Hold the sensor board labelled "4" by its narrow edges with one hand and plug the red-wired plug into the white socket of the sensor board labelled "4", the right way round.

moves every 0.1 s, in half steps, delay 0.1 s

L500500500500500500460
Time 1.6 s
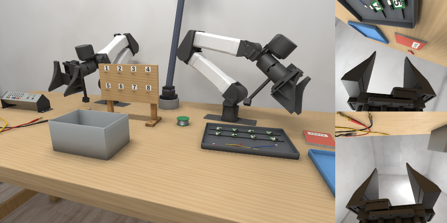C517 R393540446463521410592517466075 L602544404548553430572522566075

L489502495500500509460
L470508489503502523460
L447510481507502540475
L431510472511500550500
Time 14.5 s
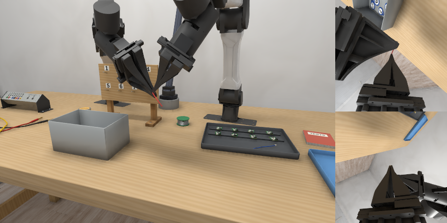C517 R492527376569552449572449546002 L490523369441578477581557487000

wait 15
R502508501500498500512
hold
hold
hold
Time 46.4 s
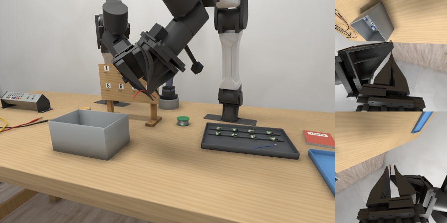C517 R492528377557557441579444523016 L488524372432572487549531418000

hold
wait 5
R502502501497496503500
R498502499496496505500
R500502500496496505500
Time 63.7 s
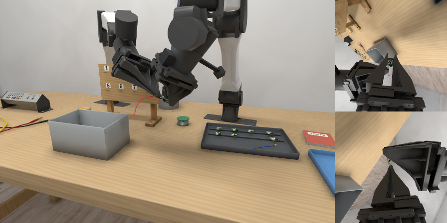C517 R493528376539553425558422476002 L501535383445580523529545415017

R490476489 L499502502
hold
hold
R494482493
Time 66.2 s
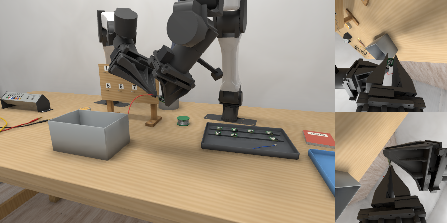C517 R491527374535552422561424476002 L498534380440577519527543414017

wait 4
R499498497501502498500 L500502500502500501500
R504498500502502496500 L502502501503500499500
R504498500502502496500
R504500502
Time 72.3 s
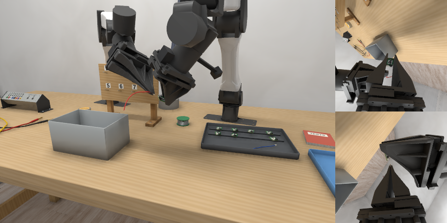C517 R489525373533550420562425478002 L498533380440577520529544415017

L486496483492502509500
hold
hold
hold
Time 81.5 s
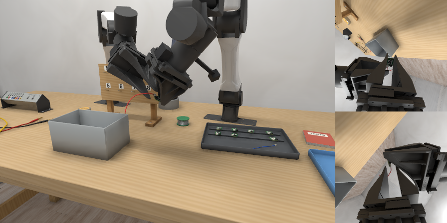C517 R489526373532550419566427481024 L495533378436575517527543414017

R468448539
R461432544 L522510514508492491500
R453426549 L547516522507484483500
R451430548 L575520533507476475500
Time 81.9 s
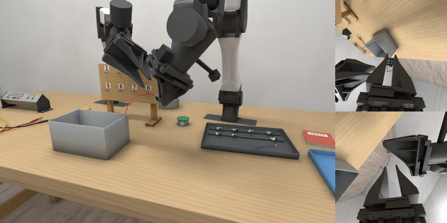C517 R484518380531548418565426482024 L497534379437576517530544415017

R459442543 L596516535502468470500
R472462534 L610516537498464469500
L616520539496462468500
L618524540499462467500
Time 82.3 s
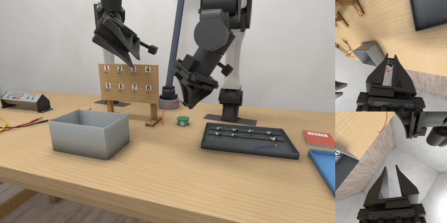C517 R478508386531547417565426482024 L516538386451587508555537425017

L616526539499462467500
L617524537501462468500
L614522538501462468500
L615522541502462466500
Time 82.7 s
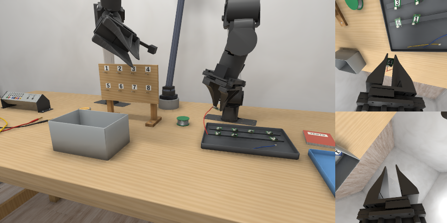C517 R478508386531548417565426481024 L539543393471596499578523442017

L613522547504462467500
L607528544505464469500
L599536543505464467500
L575544533505466469500
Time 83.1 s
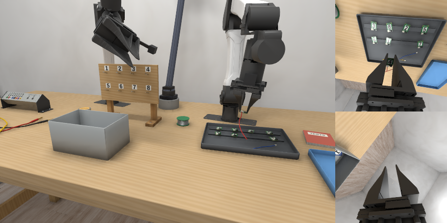C517 R478508386531548417565426481024 L561548401494600497593505463017

L542550518502472475500
L518542508500480485500
hold
L503512503
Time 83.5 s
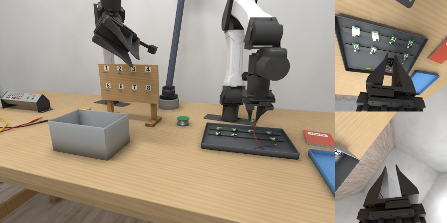C517 R478508386531548417565426481024 L568556404508600498597491478017

hold
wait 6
L505518504503496497500
L507530503503494497500
L506540502503494497500
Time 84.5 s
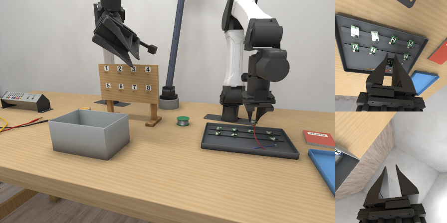C517 R478508386531548417565426481024 L568557404509600499597491479017

L506542501
L507544503503496497500
L507542503
L505536504503496499500
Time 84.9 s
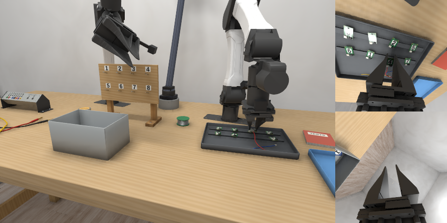C517 R478508386531548417565426481024 L569564404509600500598491480017

L503528503
hold
hold
hold
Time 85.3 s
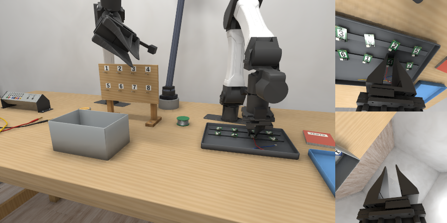C517 R478508386531548417565426481024 L569568404509600500598491481017

hold
hold
L503510503
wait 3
L503510503503498499511
hold
L498510504502496501500
hold
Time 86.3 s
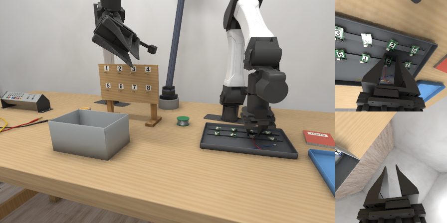C517 R478508386531548417565426481024 L570568404511599500598490480028

L500504504
L500494504
L500476504
L499452502
L499432493
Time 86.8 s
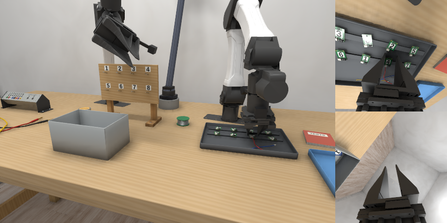C517 R478508386531548417565426481024 L570567405511599502598490481028

L500420489
L501424494
L499436497
L501454498
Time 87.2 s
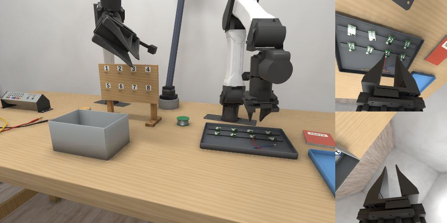C517 R478508386531548417565426481024 L570554404511599502598490481028

L501474498
hold
hold
hold
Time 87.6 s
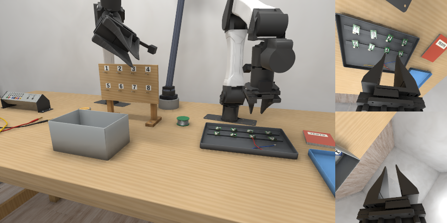C517 R478508386531548417565426481024 L570549404511599503598490481028

hold
hold
hold
hold
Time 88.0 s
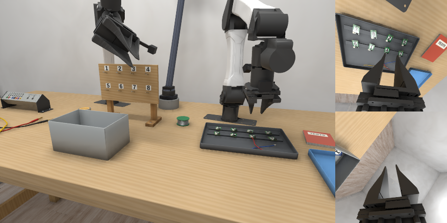C517 R478508386530548417565426481024 L570549404511599503598490481028

hold
hold
hold
hold
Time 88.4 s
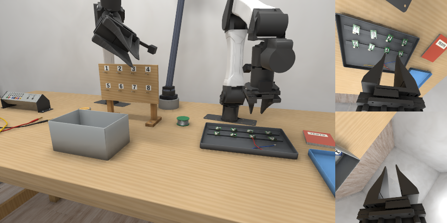C517 R478508386530548417565426481024 L570549404511599503598490481028

done
